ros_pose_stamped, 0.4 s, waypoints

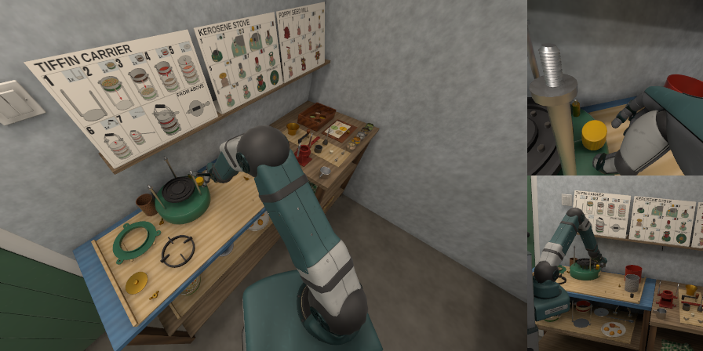R 615 344 103, 6 52 -85, 99 -11 0, 28, tips 15 17 124, 15 77 125, 6 43 74. Base. Camera 17 161 773, 65 -10 -75, -15 -99 0
pose: {position: {x: 0.6152, y: 0.3438, z: 0.1029}, orientation: {x: -0.716, y: -0.642, z: -0.203, w: 0.183}}
gripper: {position: 0.0283}
thumb: {thumb_x: 0.0150, thumb_y: 0.0168, thumb_z: 0.1242}
index: {index_x: 0.0153, index_y: 0.0770, index_z: 0.1251}
middle: {middle_x: 0.0064, middle_y: 0.0432, middle_z: 0.0745}
base: {forward: 0.0000, left: 0.0000, turn_left: 0.000}

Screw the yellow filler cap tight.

pose: {position: {x: 0.6201, y: 0.3650, z: 0.1026}, orientation: {x: -0.612, y: -0.782, z: -0.079, w: 0.090}}
gripper: {position: 0.0284}
thumb: {thumb_x: 0.0151, thumb_y: 0.0169, thumb_z: 0.1243}
index: {index_x: 0.0152, index_y: 0.0768, index_z: 0.1250}
middle: {middle_x: 0.0064, middle_y: 0.0433, middle_z: 0.0746}
base: {forward: -0.0001, left: 0.0000, turn_left: 0.000}
